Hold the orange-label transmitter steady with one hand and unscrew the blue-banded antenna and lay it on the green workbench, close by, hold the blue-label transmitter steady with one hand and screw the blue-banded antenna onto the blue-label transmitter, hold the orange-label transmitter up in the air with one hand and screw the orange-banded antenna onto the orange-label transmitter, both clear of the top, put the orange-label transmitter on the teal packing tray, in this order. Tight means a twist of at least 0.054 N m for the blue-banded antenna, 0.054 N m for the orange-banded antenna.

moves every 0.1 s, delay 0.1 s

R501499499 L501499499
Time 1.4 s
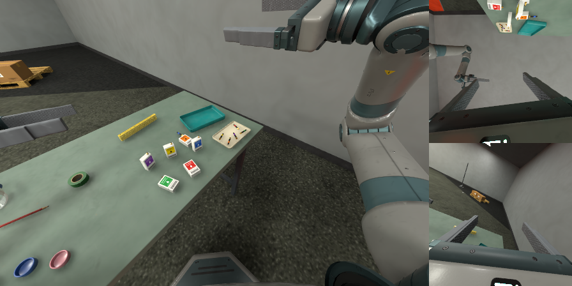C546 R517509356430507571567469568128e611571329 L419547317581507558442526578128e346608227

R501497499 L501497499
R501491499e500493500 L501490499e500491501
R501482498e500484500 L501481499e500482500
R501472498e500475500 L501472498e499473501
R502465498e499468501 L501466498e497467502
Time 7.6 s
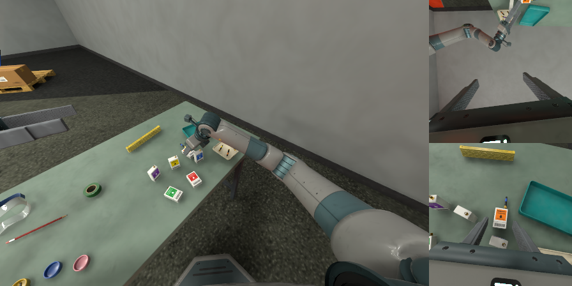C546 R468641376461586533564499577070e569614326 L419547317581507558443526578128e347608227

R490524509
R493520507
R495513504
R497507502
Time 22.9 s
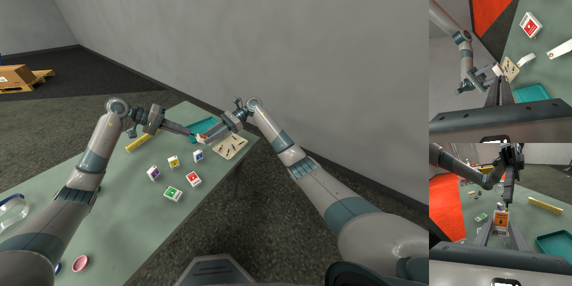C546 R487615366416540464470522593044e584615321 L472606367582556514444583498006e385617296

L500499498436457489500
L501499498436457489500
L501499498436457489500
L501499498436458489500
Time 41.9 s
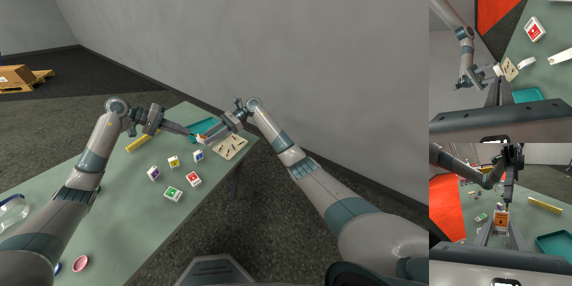C546 R487615366416540464470522593044e584615321 L472606367582556513446583488006e385617296

L501499498436457489500
L500499498436457489500e503502502
L500499498436457489500
L500499499436457490500
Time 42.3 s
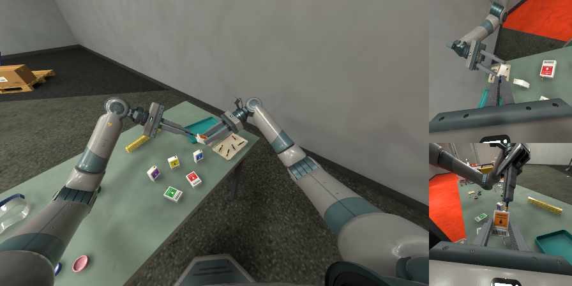C546 R487615367416540464470521593044e584615321 L472606367582555513478552418006e385618296

L501499499437457490500
L501499499449465492500e504501502
L501499499467478494518
hold
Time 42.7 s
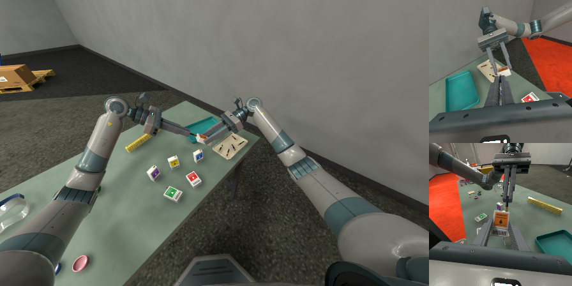C546 R487615367416540464470522593044e584615321 L472606367582556514524489404006e386618296

L500499499494496499500
L500499499
hold
hold
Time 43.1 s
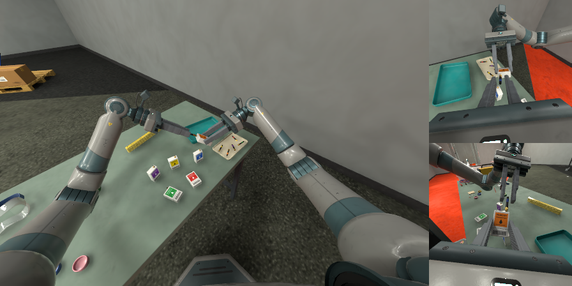C546 R487615367416540464470521593044e584615321 L472606367582556513532475409024e386618296

L500499499501501500500
L500499499505503501500
L500499499511507502500
L501499499522515504500
L501499498534523506500
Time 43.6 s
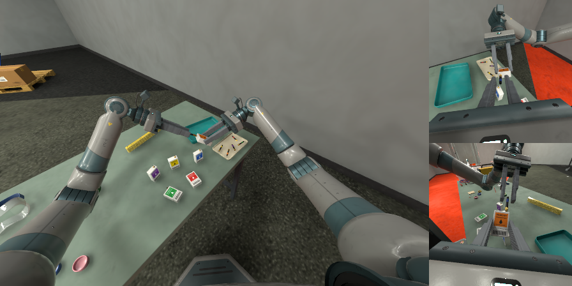C546 R487615367416540464470521593044e584615321 L472606367582556513530479407024e386618296

L501499498545531508500
L500499499554537509500
L500499499558540510500e502500502
L501499499561542510500
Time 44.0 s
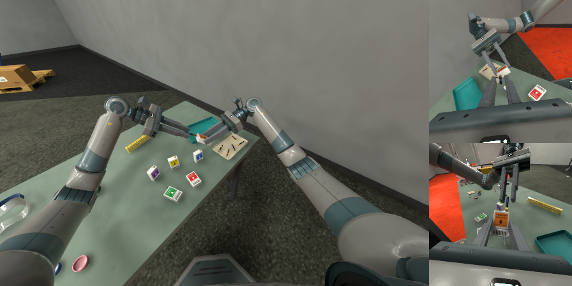C546 R487615367416540464470521593044e584615321 L472606367582556513500523403024e385617296

L501499499561542510500
L501499499562542510500
L500499499562542510500
L500499498561542510500
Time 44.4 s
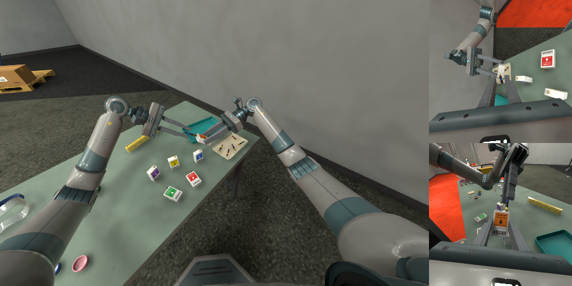C546 R487615367416540464470521593044e584615321 L472606367582556513458574447024e385617296

L501499499554541509500e505495507
L502499499544540509500
L503501499527538508500
L504502499510536509497
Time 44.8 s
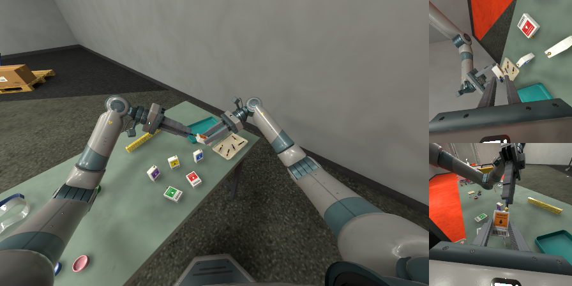C546 R487615367416540464470521593044e584615321 L472606367582557510442579520024e386616298

L504502500495534511500e526453550
L504501499486532512500e527438555
L502500499481531514500e531426555
L500498499479529514500e538422552
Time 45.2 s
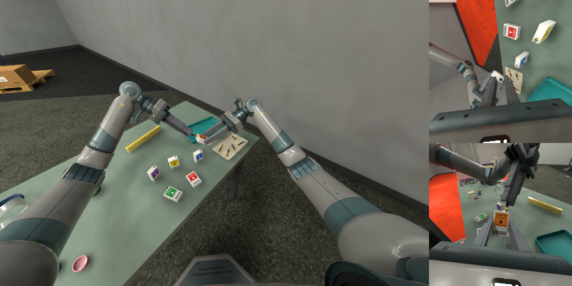C546 R487615367416540464470522593044e584615321 L473607367574565481448573544021e392603311

L499497500482524512500e542432543
L498497500485519510500e542444533
L499497500488515509500e540447527
L499497499491513507500e536449522
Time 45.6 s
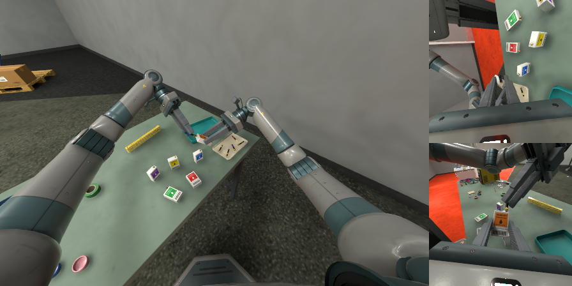C546 R486615366416540464470521593044e584615321 L473607367555565448451576543021e404582325

L498497500494510506500e531454517
L498497501496506504500e524466510
L498498500498502502479
L499499499500501501500
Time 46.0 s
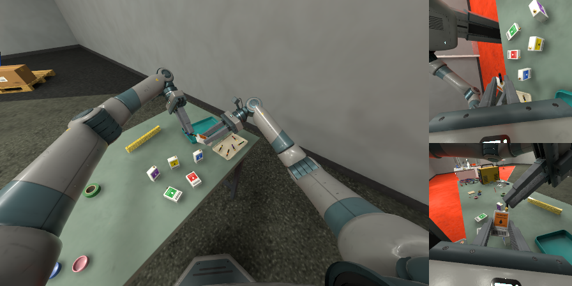C546 R486615366416540464470521593044e584615321 L473607368543563435451576542021e413568331

L499499499
hold
hold
hold
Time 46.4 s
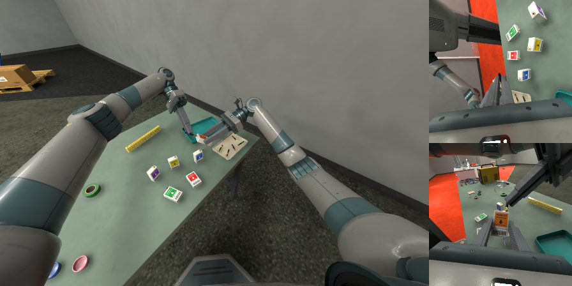C546 R487615366416540464471521593044e584615321 L473607368542563435451576542006e414565332

L498498498
L496497497
L490493496
L486489495e492491499
L483487495e491489499
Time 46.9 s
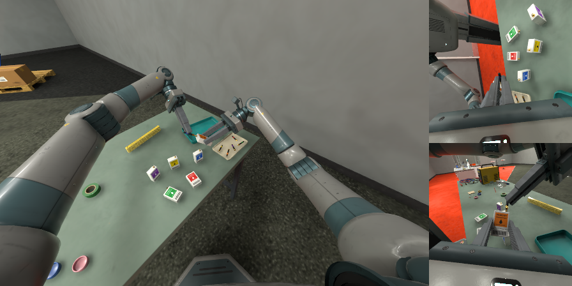C546 R487615366416540464470521593044e584615321 L471606368542563435451576543006e412565331

L484488495e490487497
L487494497502499501500e490489498
L489501499505497502500e485490497
R497500501500502498500 L487510501510494504500e470489489
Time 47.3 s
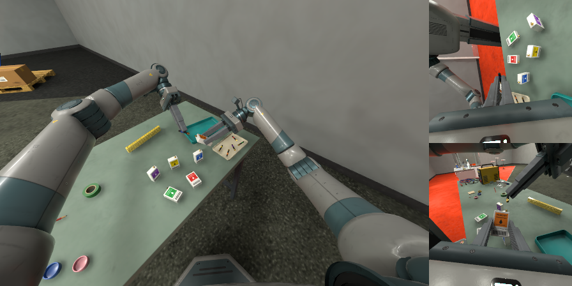C546 R487615366416540464470521593044e584615321 L466603367542564436450575543006e407561330

R492502503500504496500 L483517503516491505500e457491484
R484507508501509491500 L477524506521488507500e446493476
R475512513501514486500 L473529507525485508500
R468516518502519481500 L470531509527484509500e439502465
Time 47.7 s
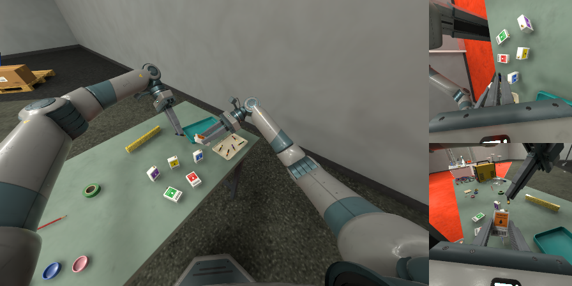C546 R484617368417545469477523595044e584614321 L461609368543577452441564550006e395558326

R463519522502523478500 L470530510528483509500e442505463
R461520525503525477500 L469530511529483508500e447506463
R460520526504527478500 L470529511529483508500
R460519526505528479500 L469528510529483507500
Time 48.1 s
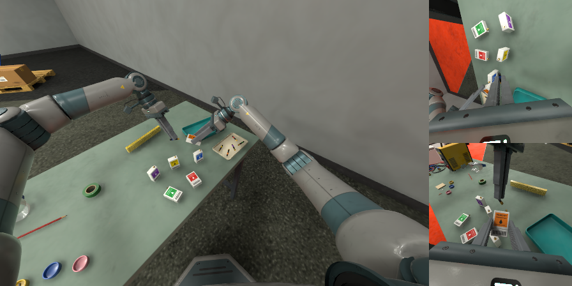C546 R472623375425565488506524597044e579610325 L451620372540591486426540554006e376558314

R461519526506529480500 L469527510529483507500
R463521525506529481500 L469527509529484506500
R465524524507528483500e447492507 L471529509528484506500
R469531521507526485500 L473534508526486505500
